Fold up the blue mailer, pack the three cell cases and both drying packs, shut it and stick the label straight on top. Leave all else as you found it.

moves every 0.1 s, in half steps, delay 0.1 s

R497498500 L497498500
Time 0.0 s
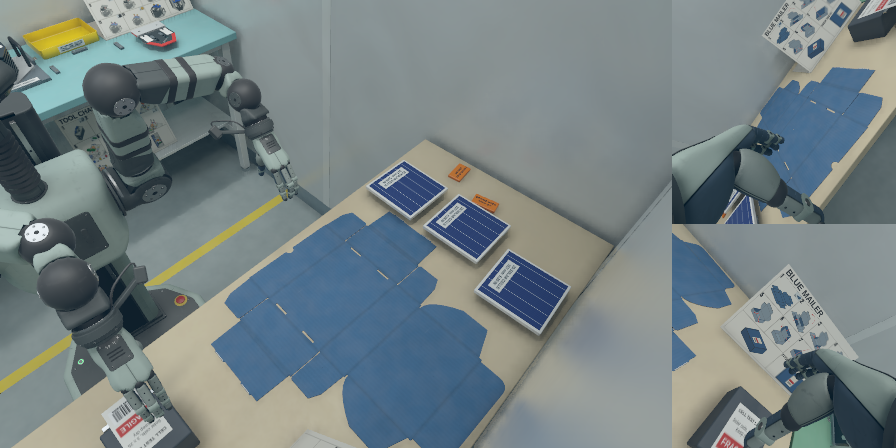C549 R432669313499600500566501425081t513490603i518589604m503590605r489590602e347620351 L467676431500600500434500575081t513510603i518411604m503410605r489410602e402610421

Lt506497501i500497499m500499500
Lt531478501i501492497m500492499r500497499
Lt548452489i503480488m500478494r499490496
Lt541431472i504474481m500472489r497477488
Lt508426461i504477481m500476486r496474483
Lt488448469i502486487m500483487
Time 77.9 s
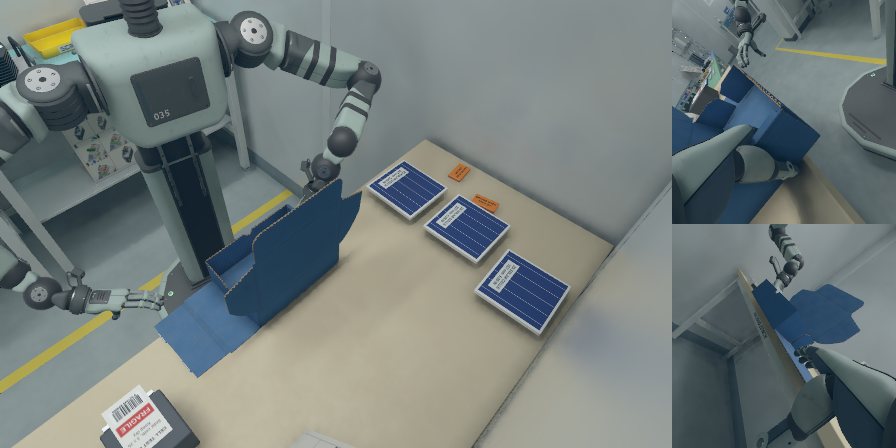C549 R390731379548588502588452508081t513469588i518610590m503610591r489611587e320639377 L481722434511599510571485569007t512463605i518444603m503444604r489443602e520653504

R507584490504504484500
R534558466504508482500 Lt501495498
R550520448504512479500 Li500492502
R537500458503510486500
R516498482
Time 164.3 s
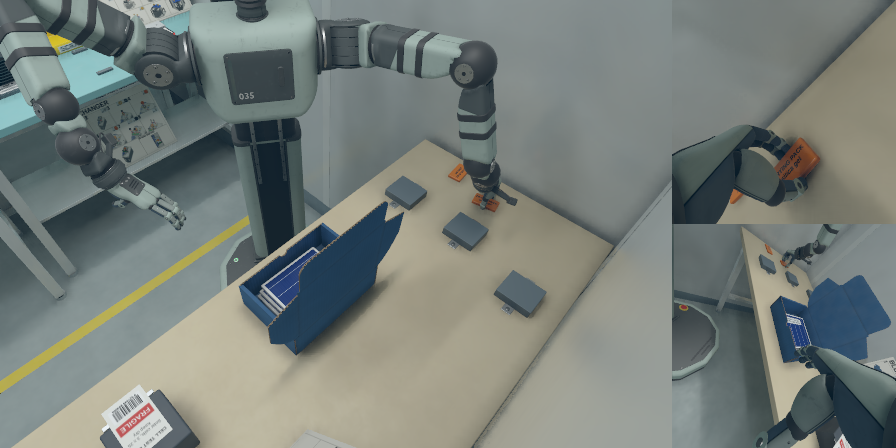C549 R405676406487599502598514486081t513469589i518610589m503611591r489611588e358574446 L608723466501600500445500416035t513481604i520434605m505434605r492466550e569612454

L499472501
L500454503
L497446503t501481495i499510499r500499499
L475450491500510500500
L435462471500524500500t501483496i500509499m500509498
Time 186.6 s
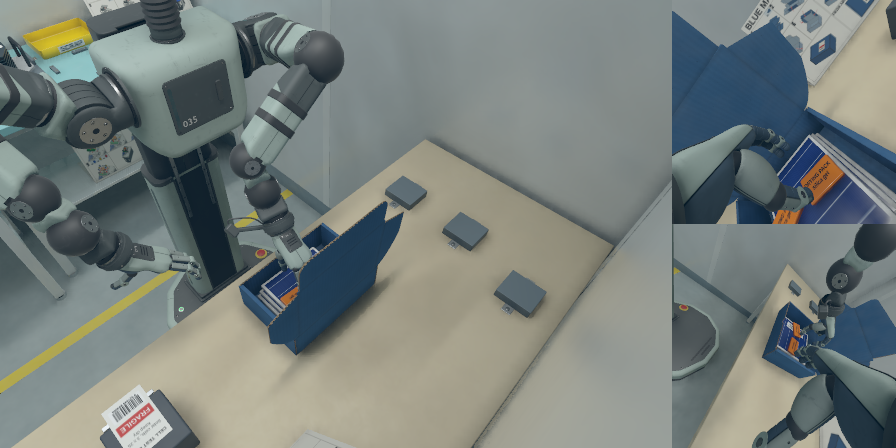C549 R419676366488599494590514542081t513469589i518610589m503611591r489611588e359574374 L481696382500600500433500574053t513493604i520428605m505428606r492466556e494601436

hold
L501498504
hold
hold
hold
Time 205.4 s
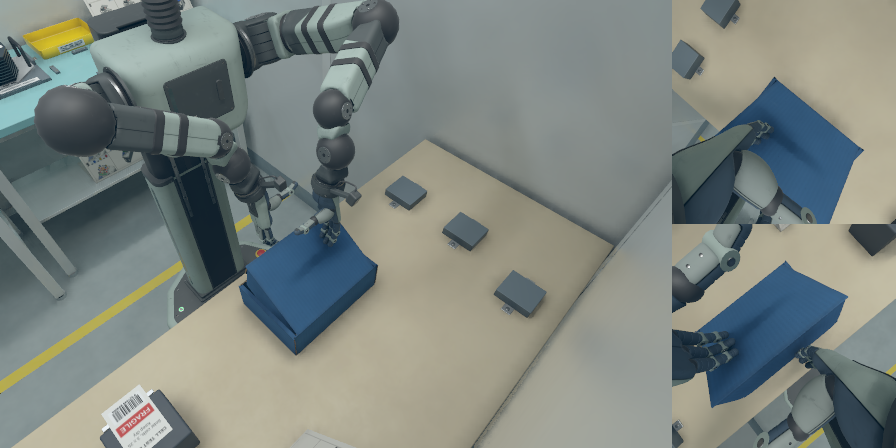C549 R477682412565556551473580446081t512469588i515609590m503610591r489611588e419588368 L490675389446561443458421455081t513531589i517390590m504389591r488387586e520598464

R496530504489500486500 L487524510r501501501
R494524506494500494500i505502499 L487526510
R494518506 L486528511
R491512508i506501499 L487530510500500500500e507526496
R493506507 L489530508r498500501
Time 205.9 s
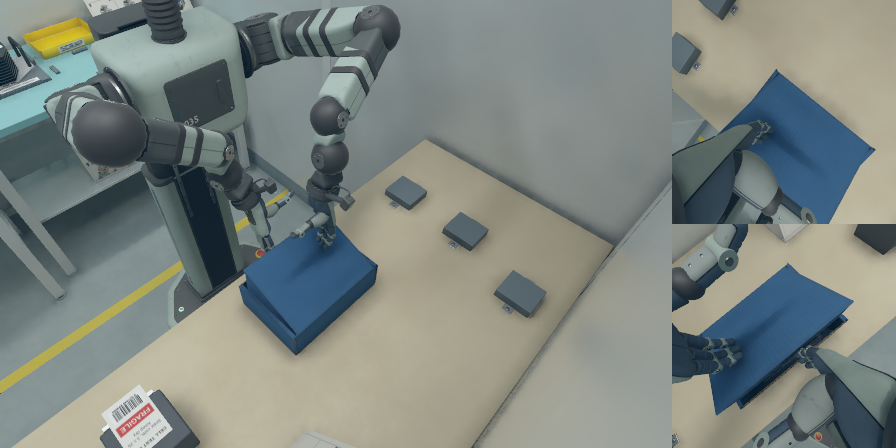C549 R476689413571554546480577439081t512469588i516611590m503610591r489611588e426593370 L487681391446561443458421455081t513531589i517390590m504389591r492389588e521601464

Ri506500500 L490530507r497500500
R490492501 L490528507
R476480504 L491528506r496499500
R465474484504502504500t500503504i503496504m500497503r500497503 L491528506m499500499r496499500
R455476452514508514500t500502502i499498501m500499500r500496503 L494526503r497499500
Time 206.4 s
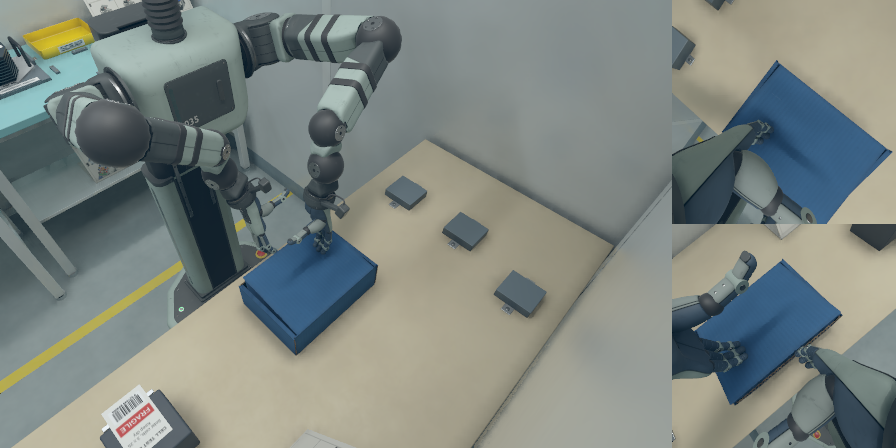C549 R472689414571554546480577440081t512469588i519611589m503610591r489611588e426592371 L485688393446562443458421455081t513531589i517390590m504390591r490390588e522606463

R453480429522512520500t500505504i497496502m500499501r500494505 L494522503m499499499
R450482423527514521500t500508505i498495502m500498501 L496516501
R451484422527514524500t500501501i500497503m500497503r500499501 L496514501m499498500r501500500
R453486423527514524500t500502502i500495505m500494505r500497502e400512475 L496514501r502500500
R465490442521512519500t500504504i500498503m500496504r500495504 Lr502500500
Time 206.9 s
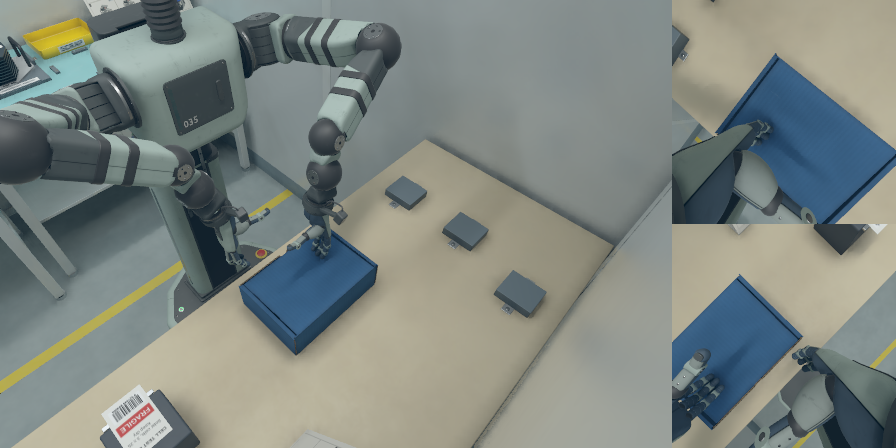C549 R460684396566557549460582459081t512476594i517605593m503607593r490605593e397590358 L485693393446562443457422455081t513531589i518390589m504390591r487389588e522609462

R483496472t500501502i500495504m500495504
Rt500501501i500495503m500495504r500496502 Li500499500m499496499
Rt500501500r500498501 Lm499496499
Rt500503501 Li500498500
Rt500502501i500498501m500498500 Lm499495498
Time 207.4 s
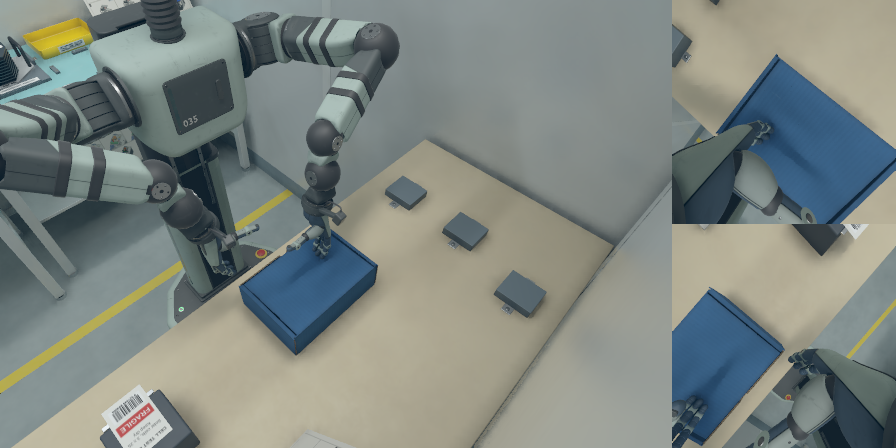C549 R455683389564557551452582469081t513478597i518598599m503600600r490599597e388591356 L485693393447563443456423454081t513531589i518391590m503391591r489389588e521608461

Rt500504502i500496502m500497501 Li500498499
R501500499t500501501i500501500m501500500 L497514503497500506500m499495498
Rt501500500i500502499m500501499 Lm499495498
Rt500499500m500501499 Li501498498
Lm499494498
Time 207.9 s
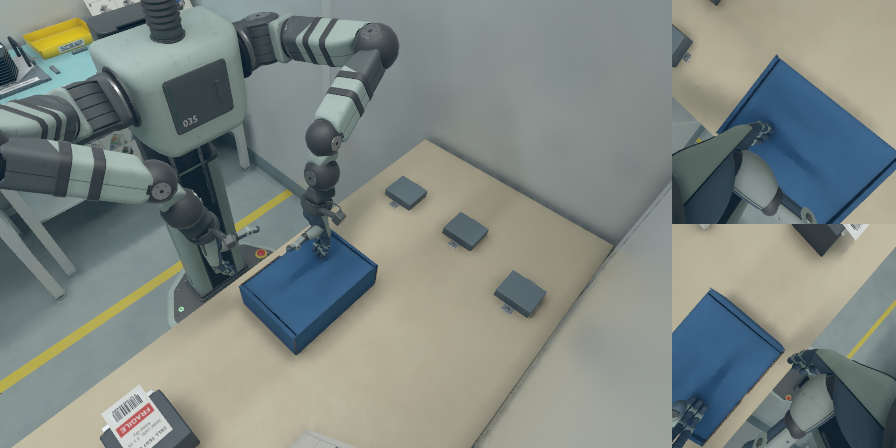C549 R455683389564557551452582469081t512481599i517597600m504598601r490599597e388591356 L485693393448564443456423454081t513531589i517391591m503391591r489389588e521608461

hold
R497500497500502500500t500501501i500498501m500499501r500499501 L497508503m499493497
R479506476501510499500t500503502i500497502r500496502 L497488503i500497498
R457514453503520497500t500505502i500497501r500495503 L503466500i500497498m499492497
R444516446504526496500t500502500i500499500r500499501 L537454492494508506500i500499500m499496498
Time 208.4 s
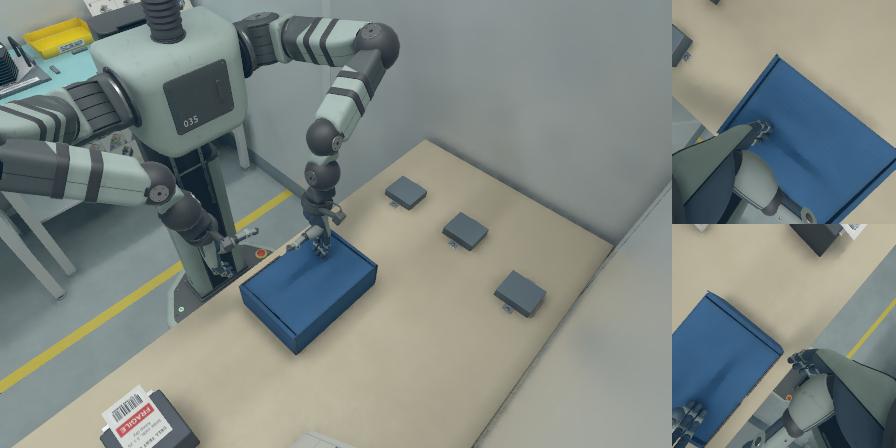C549 R455683388565557550451582470081t512481599i517597599m503598600r490598598e385592355 L485693394447563444456423454081t513531589i518390590m504390591r489389588e521608461

R440514447504526496500t500503502i500497502m500496503r500497502 L569456488494520506500i500501501m500503501
R442516447504526496500t500505503i500494504m500493504r500495503 L589462488493524507500i500502501m501505502
R447516446503526494500t500509504i500491505m500490504r500493502 L588468487494522506500
R447518443504526496500i500492503m500489502r500494501e416552515 L557480492
R445516444504526496500t500506502i500494502m500495501r500494500e422556521 L516492499499504501500
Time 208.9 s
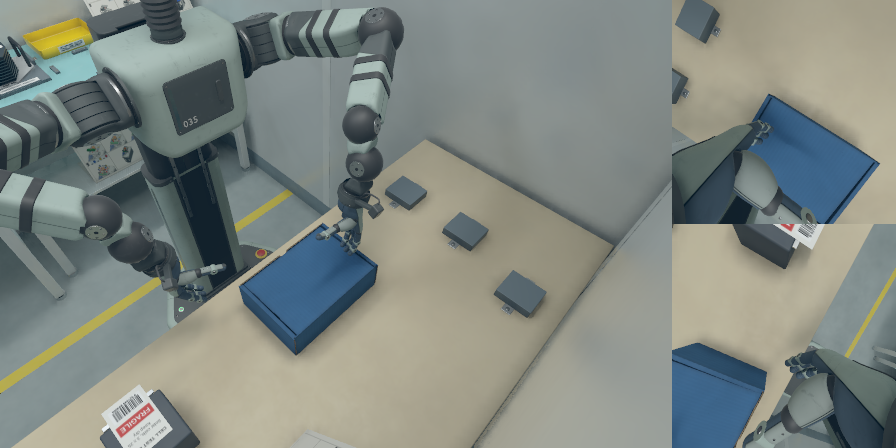C549 R441687372577552536449585486081t512487602i517592603m503592604r490592602e360603356 L500682391437558449455419463081t513531589i518390590m503388590r489389588e523603467

R441516446504526496500t500505500i500494500m500495500r500494500e425560526 Lm500501500
R442516447503526494500t500506500i500493500m500495500r500493500e433562532
R442516447504526496500i500496500r500494500e439574535
R444516446503526497500t500505500i500496500m500494500r500494500
R444516446503526497500t500505500i500496500m500495500r500494500
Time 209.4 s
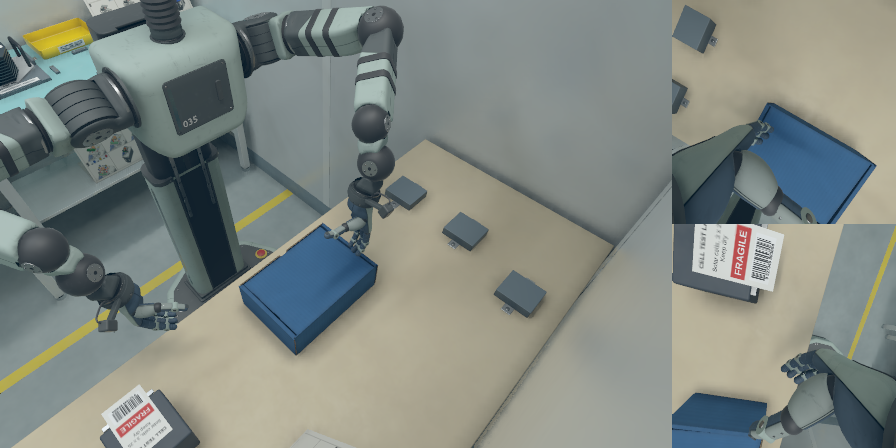C549 R425693354587546516453588503069t513498604i517579605m504581605r490580602e338621364 L504681390434557451455418466081t513531589i518390589m504390591r489389588e523603467

R445516447504526496500t500506500i500495500m500494500r500494500
R445516447504526496500t500508500i500493500m500495500r500494500
R445516447504526496500t500506500m500494500r500494500
R444516449504526496500t500507500i500493500m500492500r500495500
R445516447503526494500t500505500m500494500r500494500
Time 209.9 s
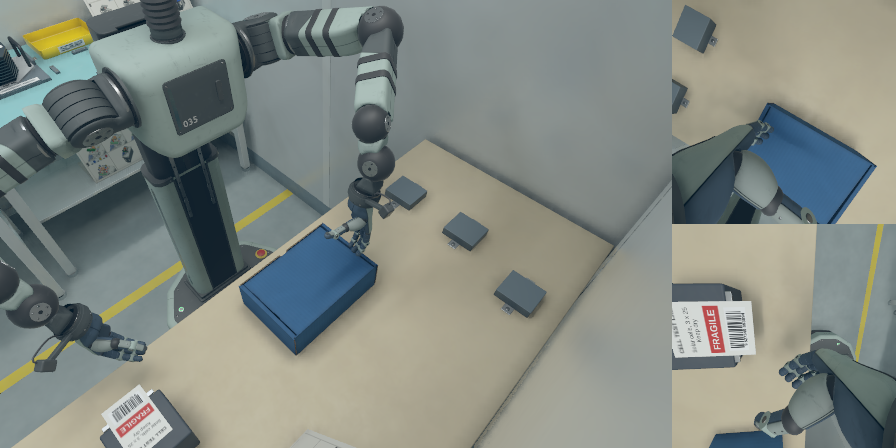C549 R411697338590543496459589518051t512508604i517571605m504572605r490571602e330639373 L504681390434557451455418465081t513531589i518390589m504390591r489389588e523603467

R444514446503526494500t500507500i500493500m500495500
R448514450504524496500t500504500m500495500r500495500
R468508470501514499500t500504500i500495500m500495500r500495500
Rt500504500i500496500m500495500
Rt500501500i500499500m500499500
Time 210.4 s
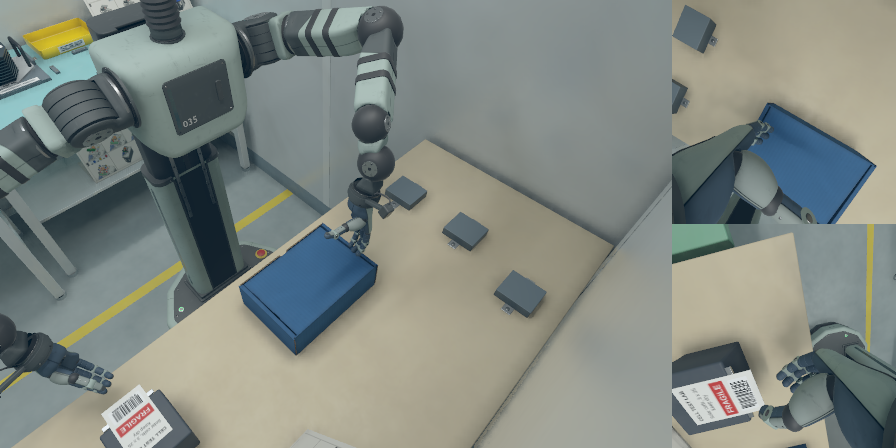C549 R398702324590539479467590529035t512515605i517562606m504563605r490563602e328642377 L504681390434557451455418465081t513531589i518390589m504390591r489389588e523603467

Rt500504499i500496499m500498499
R500498503t500501500i500499500m500499500
Rt500502500i500498500
R506510503497502497500t500500501
R520528503494502494500t500503500i500498500m500499500r499498500
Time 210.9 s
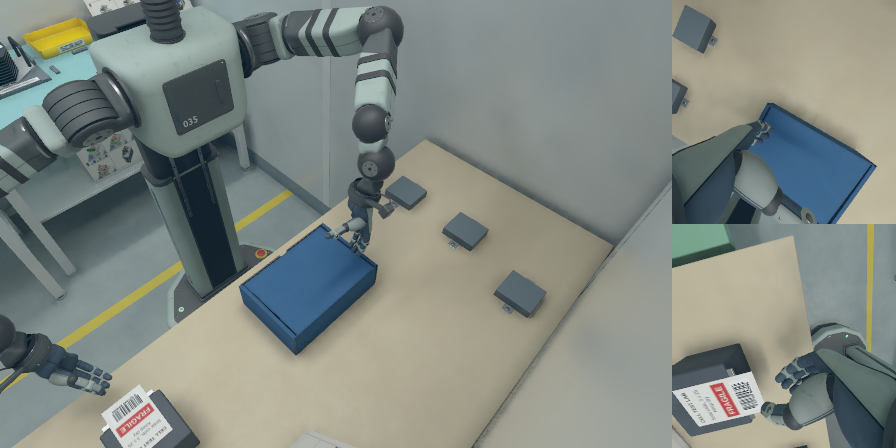C549 R398702323590539479467590529028t513519604i517559605m504560605r490561602e328642377 L504681390434557451455418465081t513531589i518390589m504390591r489389588e523603467

R531534495492500491500t501509498i500495499m500497499r499497500
R540522478490502490500t500502500i500499500m500499500r500498500
R530508476492502491500i501501500m500499500
R513500490
hold
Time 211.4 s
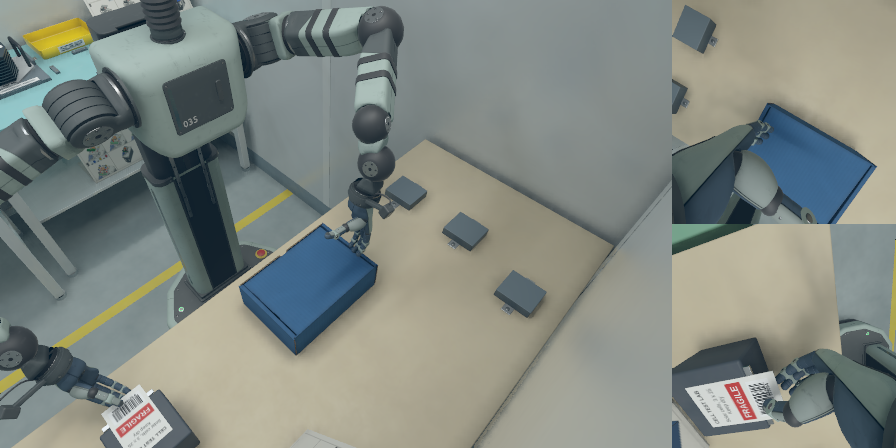C549 R406708319592531475475594523023t513522604i518557605m504558605r490558602e331643374 L504681390434557451455418465081t513531589i518390589m504390591r489389588e523603467

hold
R499498504
hold
Rt500504500i500497500m500497500r500497500
Rt500505500i500496500m500496500r500496500
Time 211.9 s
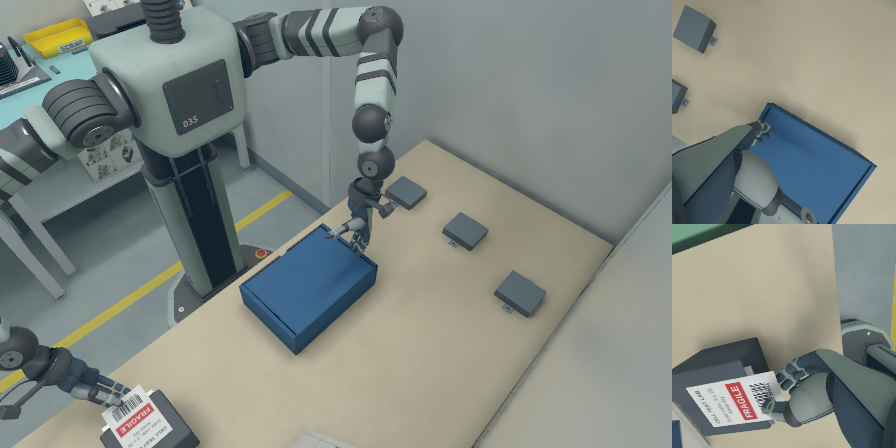C549 R406708319592531475475594523023t513521605i518557605m504558605r490558602e331643374 L504681390434557451455418465081t513531589i518390589m504390591r489389588e523603467

Rt500505500i500496500m500496500r500496500
Rt500505500i500496500m500495500r500496500
Rt500505500i500496500m500496500r500496500
Rt500505500i500495500m500495500r500496500
Rt500505500i500495500m500495500r500496500
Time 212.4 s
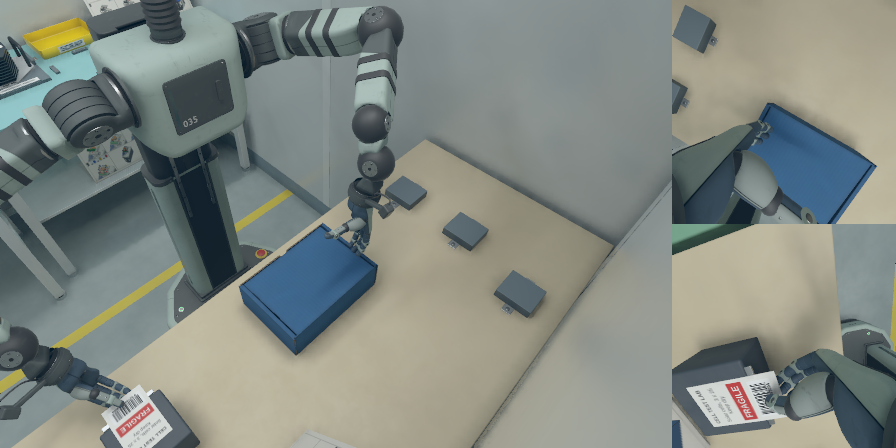C549 R406708319592531475475594523009t513529605i518551605m504551605r490552602e331643374 L504681390434557451455418465081t513531589i518390589m504390591r489389588e523603467

Rt500501500i500495500m500495500r500496500
Ri500495500m500495500r500496500
Ri500495500m500495500r500496500
Rt500506498i499499499m500500499r500494500
Rt501514495i499496497m500500498r500495500
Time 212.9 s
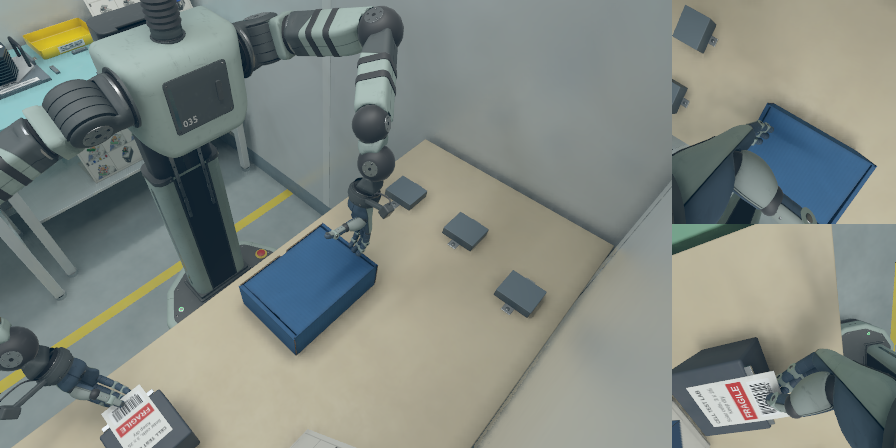C549 R406708319592531475475594523001t513530605i518544606m504544605r490546602e331643374 L504681390434557451455418465081t513531589i518390589m504390591r489389588e523603467

R496486507501500501500t502521491i499493495m500497497
R490466513504500504500t503523490i499491496m500495498r500497499
R486452520506500506500t502520491m500494497r501496498
R481444524507500507500t502517493i499488495
R497434525503500503500i500486493m500493496r500499500
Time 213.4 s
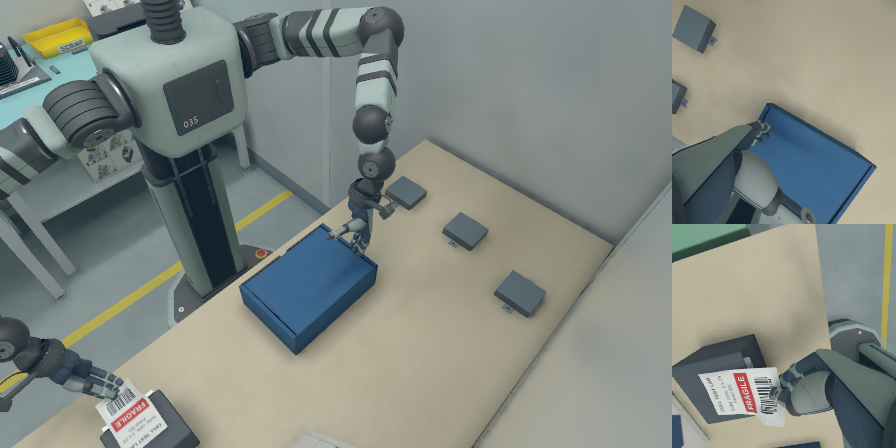C549 R404700321591534476472592526000t513537603i516545605m503545605r490540601e329642375 L504681390434557451455418465081t513531589i518390589m504390591r489389588e523603467

R524422530496500499500t502517492r500501501
R549422539493500496500e496490501
R565432549493500496500e501478490
R574448559e510474479
R577464564500500500500
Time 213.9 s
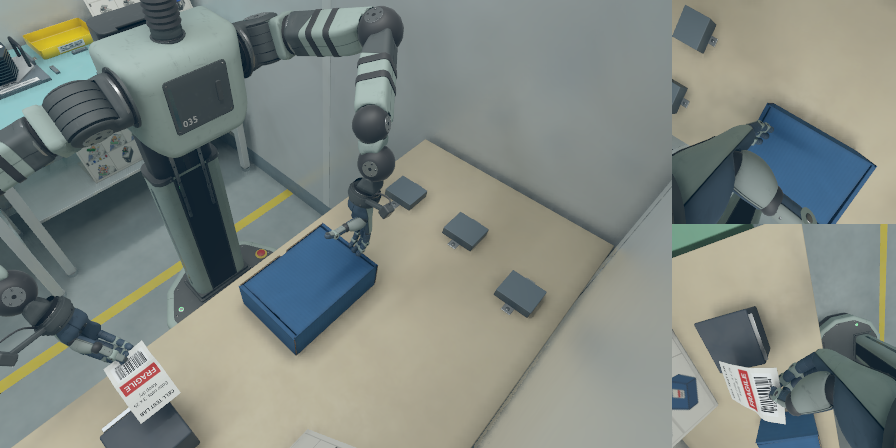C549 R414682331591533474473593523000t513536603i517544604m502544604r490540601e328640376 L504681390434557451455418465081t513531589i518390589m504390591r489389588e523603467

R581476566503500503500
R583482567506500503500
R583486570506500503500
R583488570506500503500
R584490571506500503500
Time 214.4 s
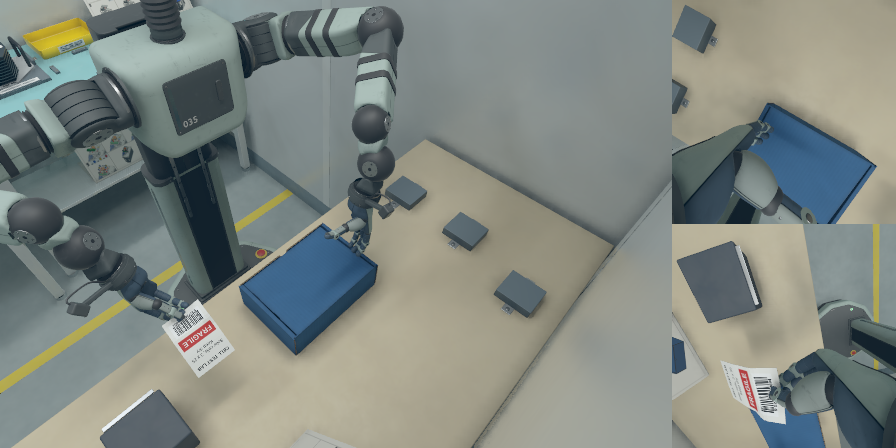C549 R436677349590537475470592526000t513536603i517544604m502544604r490540601e338622364 L504681390434557451455418465081t513531589i518390589m504390591r489389588e523603467

R586490573506500503500
R584492571506498503500
R584492571506498503500
R584492571507500504500e634450491
R584494571507500504500
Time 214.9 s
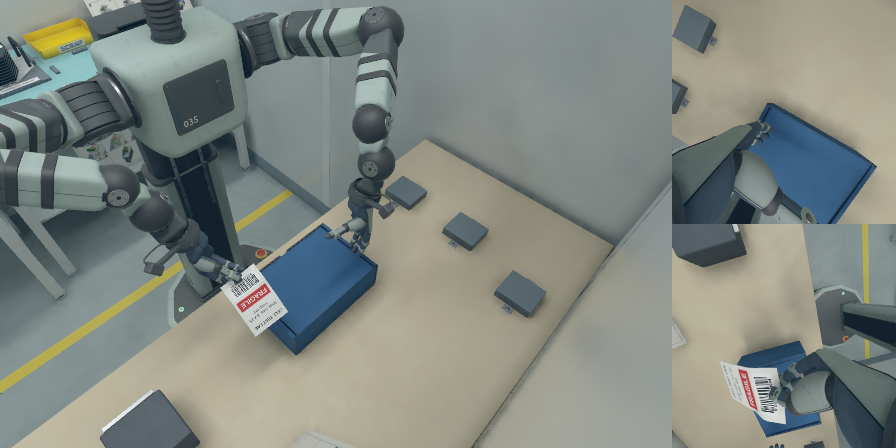C549 R458675368588541477466589530000t513536603i517544604m502544604r490540601e369596355 L504681390434557451455418465081t513531589i518390589m504390591r489389588e523603467

R583502573507500504500
R581514571508500506500
R579526569510500507500
R573536566511500509500
R553532551508500509500
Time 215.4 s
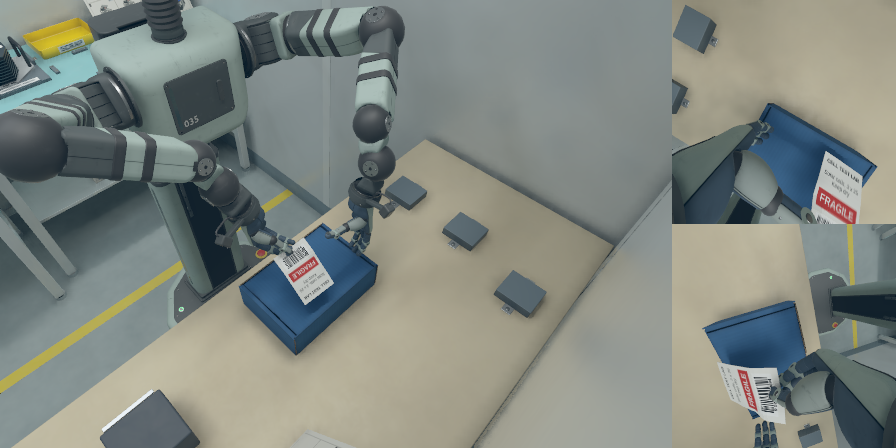C549 R478678385585548479461585536000t513536603i517544604m502544604r490540601e404590360 L504681390434557451455418465081t513531589i518390589m504390591r489389588e523603467

R524516524t501517492
hold
hold
hold
hold
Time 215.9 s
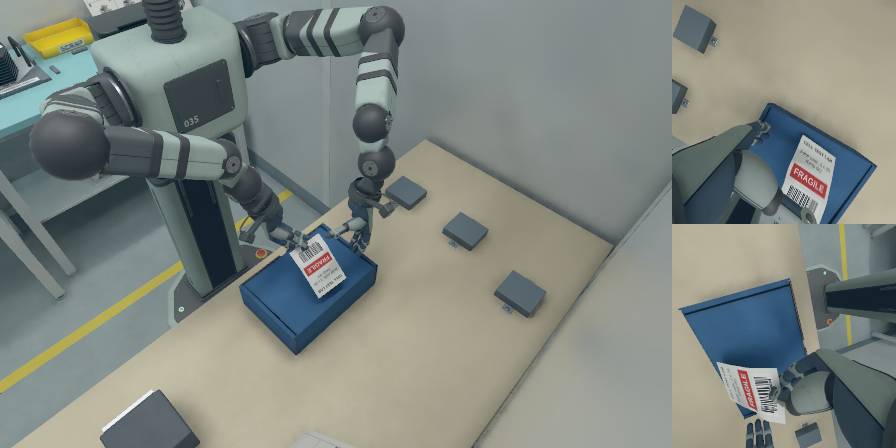C549 R485682391583552481458582539000t513536603i517544604m502544604r490540601e415592363 L504681390434557451455418466081t513531589i518390589m504390591r489389588e523602467

R496516501497488508500 L483502483
R490532504494480514500 L466504466
R484536510500486514500 L459506459
R479536515506494511500 L458506460
R479536518507498510500 L458510463
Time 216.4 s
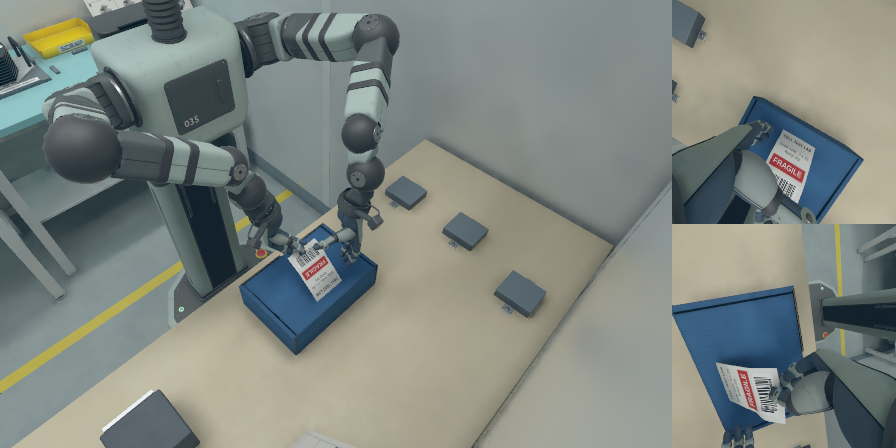C549 R483689393580559489447578534000t513536603i517544604m502544604r490540601e418594364 L498682383434557451455418465081t513531589i518390589m504390591r489389588e520603461

R481538518508500509500 L459518464499500499500
R486540514508500509500 L465528470
R489540511507500507500 L469534477
R494524508504500504500t500517493i500486493m502493497r499501500 L482530487
R497506506 L494522497
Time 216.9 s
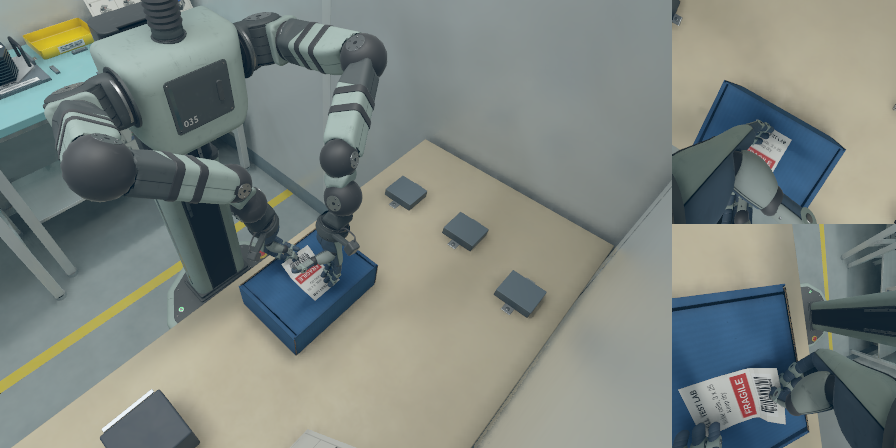C549 R479700396575566493441571539000t513536603i517544604m502544604r490540601e422601363 L488689374434557451454418466081t513531589i518390589m504390591r489389588e514608451

L499518504
Rt501517492i502486493m500495497r500501501 L499516504
Rr501498499 L499512504
Lm500498500
R500500500t500514494i502488495m500496498 L497510503m500497500
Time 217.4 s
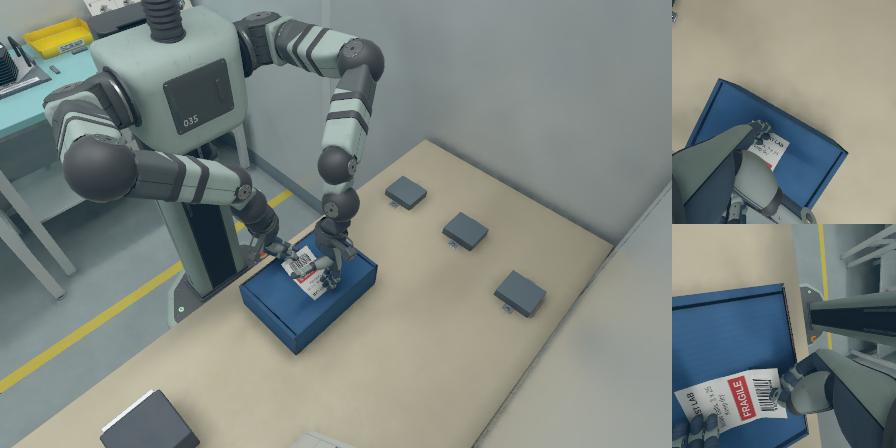C549 R479700397575566493441571539000t512536604i515543604m504544605r490541602e422602363 L489692374435558451453418466081t513531589i518391590m504392591r489390588e513610449

Rt499511496i502490496r500501500 Lm500496499r501499499
Rt499508497i499492497m500497499 Li499498499r501498498
Rt498503499i495498499m500499500r500501500 L497508503m499495498
Rt499500500i497500500m500501500 L497506503i499497499m499494498
Ri499501500 L497504503
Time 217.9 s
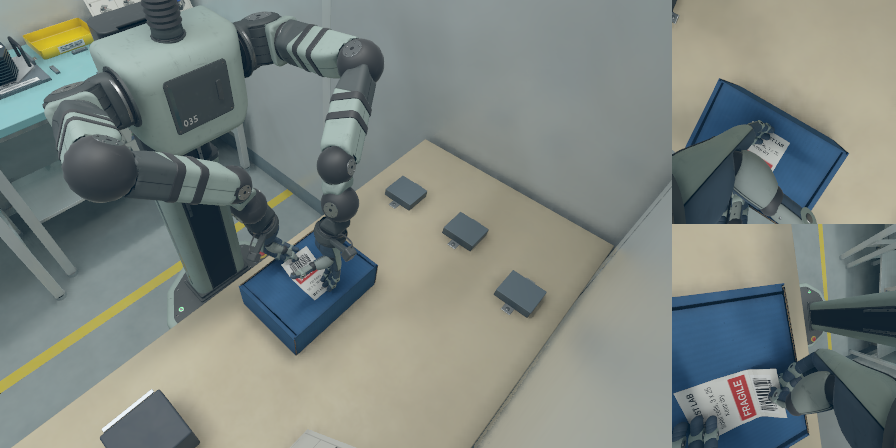C549 R479700397575566494441571539000t512535604i517544605m504544605r490540601e422602363 L489692374435558451453419465081t513531589i518391590m503392592r490389588e513610449

R499498504t500502499i500499499m500499499r500499500 Li499497498m500494498
R490498513t500501499i500500499m500499499r500500501 Lr499500500
R480498522t500500499m500500499r500501500 Lm500494497
R471496528t499496500i499504500m500504500r500505500 Lr500501501
R466492528501498501500t499497500i499502500m500503500r500504500 L497506506
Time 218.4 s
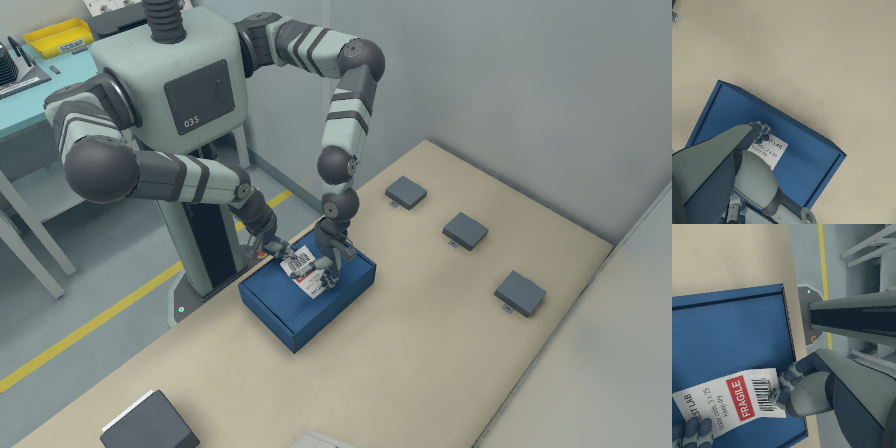C549 R477700398575566493442571539000t512534604i517545605m504546605r490541601e422602363 L488692374435558451454419465081t513531589i515391590m501391592r489388587e513610449

R460482514499492501500t500495500i499506499m500506500r500507501 L491506511i503497497m503493496
R453474495494484500500t500498500i500504499m500502500e461482486 L483506520m504493496e513514510
R452474480493482499500t501495500i500507499m500504500r500508500 L479506524
R459476470493482499500t501496501i501507501 L476508527i502497498
R464480466493482499500t501493501i501510501m500506501r499508500 L474508528m499493497
